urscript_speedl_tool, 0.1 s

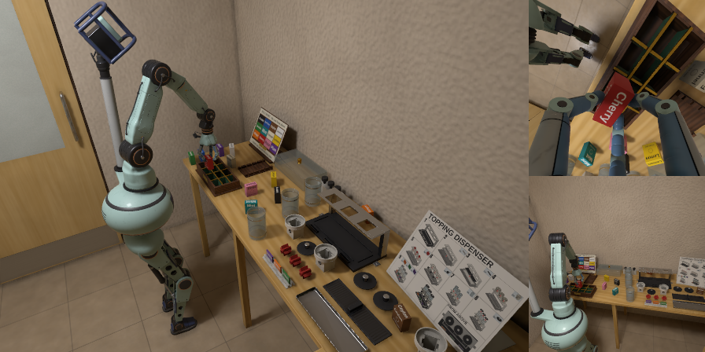R -344 970 1779, -4 100 -4, 87 5 49, 32, tips 0 -28 147, 18 13 145, -18 13 145. Base. Camera 1130, -2 53 85, 100 5 0

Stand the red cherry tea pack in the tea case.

speedl(in_tool([0.158, 0.009, 0.085, -0.01, 0.00, 0.11]), a=5)
rq_move(224)
set_thumb([0.000, 0.000, 0.000])
set_index([0.000, 0.000, 0.000])
set_middle([0.000, 0.000, 0.000])
set_base([0.000, 0.000, 0.00])
